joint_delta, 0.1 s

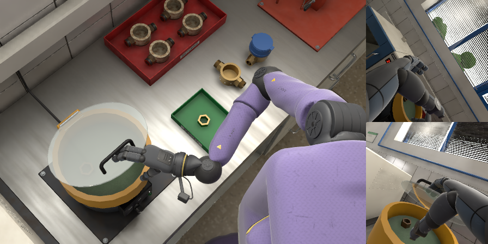R joints 14 49 -53 122 -44 -71 105, 459 -265 276, 74 -2 -68, 63 -36 69, 83, tips 16 -11 104, 26 92 106, 7 92 106. L joints 17 27 -24 128 59 -32 84, 413 51 496, -3 -98 17, -100 4 8, 83, tips 17 11 104, 26 -92 107, 7 -92 107. Torso joints 606. Camera 394 113 1408, -6 -41 -91, -100 1 6

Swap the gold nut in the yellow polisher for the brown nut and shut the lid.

R477460455420378503572500t500500500i500500500m500500500 L500500500499500501499500
